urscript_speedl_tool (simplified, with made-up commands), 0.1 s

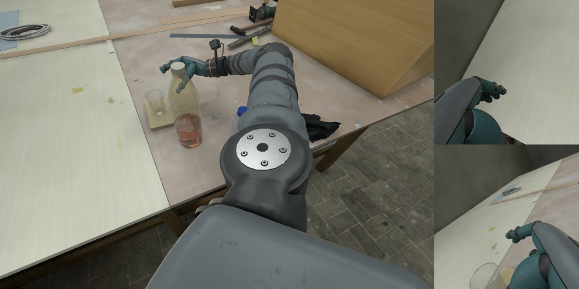R -161 393 575, -80 42 -44, -54 -16 83, 96, tips 15 -12 123, 23 105 125, 7 106 126, -10 40 66, -21 39 60. L -431 244 107, 0 100 0, 94 0 -35, 96, tips 15 12 123, 21 -106 124, 4 -106 125, -13 -107 122, -28 -104 102. Camera 530, 0 80 59, 100 0 0

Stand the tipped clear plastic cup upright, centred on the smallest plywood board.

halt
